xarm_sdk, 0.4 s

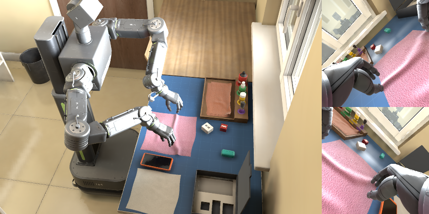R 470 -313 59, 4 -1 -100, 100 -7 4, 22, tips 12 22 106, 19 56 107, 3 57 107, -11 59 104, -25 60 94. L 483 -123 59, 4 0 -100, -100 7 -4, 23, tips 12 -22 106, 19 -58 108, 2 -58 107, -11 -59 103, -25 -59 94. Base. Camera 611 -1220 1247, -12 68 -72, 99 13 -5
right.set_servo_cartesian([469.8, -312.6, 58.6, 177.9, 0.2, 85.7])
right.set_gripper_position(229)
right.move_thumb(12.2, 21.9, 106.1)
right.move_index(19.0, 55.7, 107.1)
right.move_middle(2.9, 56.8, 106.9)
right.move_ring(-11.5, 59.1, 103.9)
right.move_little(-25.0, 59.7, 94.1)
left.set_servo_cartesian([482.7, -122.5, 58.7, -177.8, 0.3, -94.1])
left.set_gripper_position(248)
left.move_thumb(11.9, -21.6, 105.7)
left.move_index(19.2, -57.7, 107.7)
left.move_middle(2.2, -57.6, 106.8)
left.move_ring(-11.5, -59.3, 103.4)
left.move_little(-25.2, -59.4, 94.1)
base.move(0.0, 0.0, 0.0)

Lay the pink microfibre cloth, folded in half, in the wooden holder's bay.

right.set_servo_cartesian([470.9, -314.9, 49.0, 177.9, 0.3, 85.7])
right.set_gripper_position(545)
right.move_thumb(12.1, 7.1, 104.7)
right.move_index(18.0, 71.7, 105.1)
right.move_middle(2.9, 70.8, 104.9)
right.move_ring(-10.3, 72.0, 102.0)
right.move_little(-23.6, 73.8, 92.2)
left.set_servo_cartesian([482.3, -122.1, 49.4, -177.8, 0.3, -94.2])
left.set_gripper_position(565)
left.move_thumb(11.8, -5.9, 104.5)
left.move_index(18.2, -72.7, 105.7)
left.move_middle(3.2, -71.6, 105.9)
left.move_ring(-10.2, -72.2, 101.9)
left.move_little(-22.8, -74.1, 91.6)
base.move(0.1, 0.0, 0.0)
